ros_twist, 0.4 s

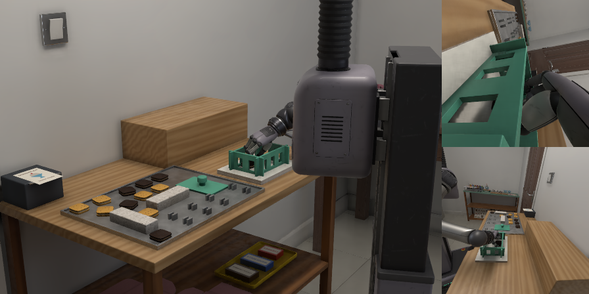R 294 -504 835, 51 0 -86, 43 86 26, 30, tips 13 10 105, 13 68 105, 5 37 59, -9 34 54. Base. Camera 28 1221 1421, 19 -93 -30, -98 -20 -1

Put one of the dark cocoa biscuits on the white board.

twist: {linear: {x: 0.009, y: 0.017, z: -0.001}, angular: {x: 0.19, y: -0.09, z: 0.00}}
gripper: {position: 0.021}
thumb: {thumb_x: 0.000, thumb_y: 0.016, thumb_z: 0.000}
index: {index_x: 0.000, index_y: -0.017, index_z: 0.000}
middle: {middle_x: 0.000, middle_y: -0.002, middle_z: 0.004}
ring: {ring_x: 0.000, ring_y: 0.000, ring_z: 0.002}
cmd_vel: {linear: {x: 0.000, y: 0.000}, angular: {z: 0.000}}
